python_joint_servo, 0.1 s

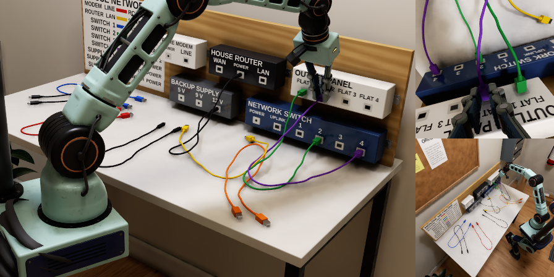R joints 5 34 4 68 9 55 -26, 719 24 989, 40 16 -90, -35 94 1, 15. Torso joints 228. Base. Camera -344 -1007 1492, 52 75 -41, 83 -55 4
arm.servo_j([0.080, 0.596, 0.074, 1.191, 0.159, 0.954, -0.446])
arm.gripper.move(0.015)
torso.move(0.228)
base.move(0.000, 0.000, 0.000)

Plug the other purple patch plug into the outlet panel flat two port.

arm.servo_j([0.073, 0.619, 0.075, 1.158, 0.159, 0.951, -0.438])
arm.gripper.move(0.000)
